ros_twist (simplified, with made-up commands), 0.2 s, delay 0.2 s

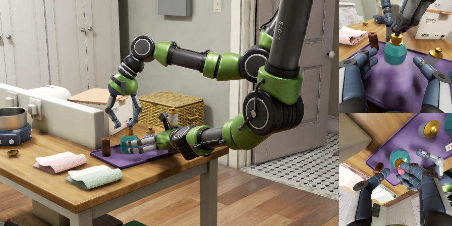R 647 -94 100, -5 8 -100, -88 -48 0, 22, tips 0 -20 146, 12 18 146, -12 19 146. L 596 -94 40, 96 -17 -24, -17 -99 0, 77, tips 0 48 145, 12 -46 147, -12 -47 146. Base. Camera -58 1262 532, 37 -89 -26, -93 -37 -1

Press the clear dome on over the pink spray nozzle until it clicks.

right_twist: {linear: {x: 0.001, y: -0.002, z: -0.001}, angular: {x: 0.00, y: 0.00, z: 0.00}}
right_gripper: {position: 0.022}
right_thumb: {thumb_x: 0.000, thumb_y: 0.000, thumb_z: 0.000}
right_index: {index_x: 0.000, index_y: 0.005, index_z: -0.001}
right_middle: {middle_x: 0.000, middle_y: 0.000, middle_z: 0.000}
left_twist: {linear: {x: 0.033, y: -0.007, z: -0.009}, angular: {x: 0.00, y: 0.00, z: 0.00}}
left_gripper: {position: 0.078}
left_thumb: {thumb_x: 0.000, thumb_y: 0.000, thumb_z: 0.000}
left_index: {index_x: 0.000, index_y: 0.000, index_z: 0.000}
left_middle: {middle_x: 0.000, middle_y: 0.000, middle_z: 0.000}
cmd_vel: {linear: {x: 0.000, y: 0.000}, angular: {z: 0.00}}
